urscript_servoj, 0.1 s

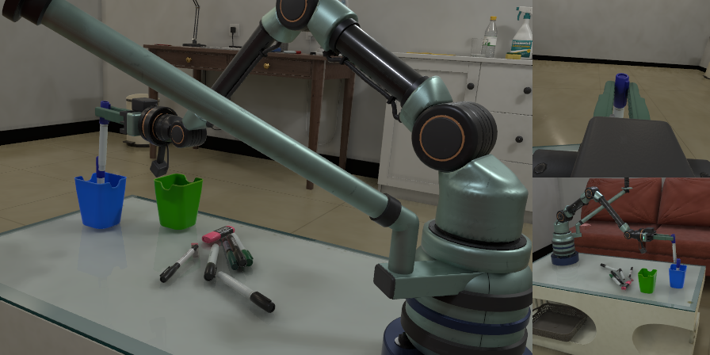R joints -35 52 84 -48 -1, 587 413 241, 82 57 3, 57 -82 1, 16. Camera -496 387 385, 94 -26 -24, -25 -97 6
servoj([-0.6125, 0.9122, 1.4658, -0.8406, -0.0129])
rq_move(204)

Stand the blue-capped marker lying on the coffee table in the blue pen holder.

servoj([-0.6138, 0.9369, 1.4588, -0.8539, -0.0111])
rq_move(255)
